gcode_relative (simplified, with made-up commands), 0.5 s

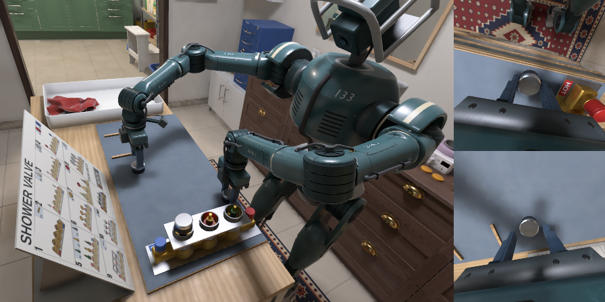R 544 -295 66, 0 0 -100, 6 100 0, 55. L 337 -50 32, -1 0 -100, 6 100 0, 42. Base. Camera 738 408 649, -50 -63 -59, -83 54 13

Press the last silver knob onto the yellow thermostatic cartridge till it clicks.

T2 G91 G1 X7.0 Y10.6 Z74.3 A0.0 B0.0 C0.0 S31.6
